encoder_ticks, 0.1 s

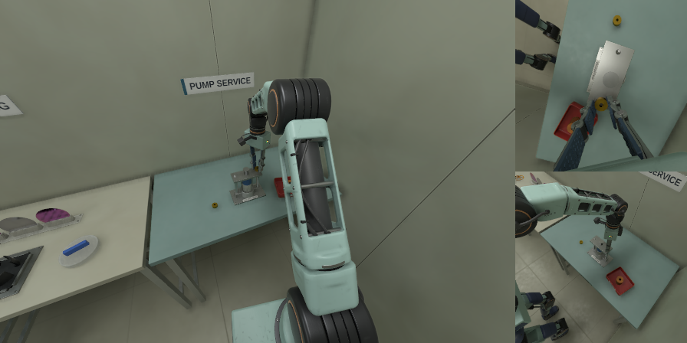R joints 1 40 2 76 -1 64 47, 617 5 172, 0 1 -100, 72 70 0, 26. Torso joints 396. Base. Camera 2 119 690, 74 -14 -66, -19 -98 0
2061,2505,2074,2910,2033,2780,2582,26,396,0,0,2048

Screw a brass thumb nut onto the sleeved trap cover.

2014,2506,2002,2910,2080,2779,2855,0,396,0,0,2048
